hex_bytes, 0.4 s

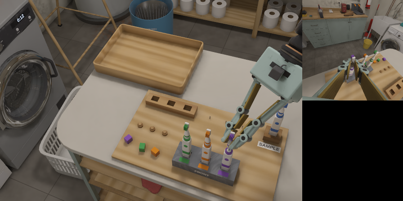R 156 762 471, -57 71 -42, -60 0 80, 14. Camera 1839, -6 78 62, 100 8 0

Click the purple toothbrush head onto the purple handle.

7DC7FD821800800800F49
